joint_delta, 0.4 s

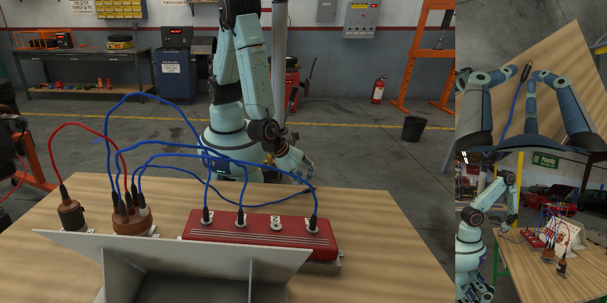R joints -50 30 130 -107 -37 106, 89 398 65, -48 45 -76, 59 80 10, 20, tips 0 -34 147, 9 5 147, -8 5 146. Torso joints 271. Base. Camera 900 594 555, -76 -48 -44, -53 85 -1

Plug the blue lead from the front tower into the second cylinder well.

R497517493516504484501t500500499i499500500m499500501 B500500500
